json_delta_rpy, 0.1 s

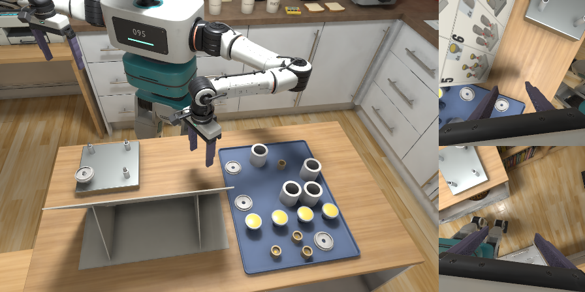R 259 -259 232, 0 0 -100, 0 -100 0, 128. L 371 321 101, 1 0 -100, -50 -87 0, 75. Base. Camera 928 560 837, -63 -20 -75, -35 93 5

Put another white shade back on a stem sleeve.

{"left": {"position": {"x": -11.8, "y": 19.3, "z": -0.2}, "rotation": {"roll": 0.0, "pitch": 0.1, "yaw": -3.3}}}
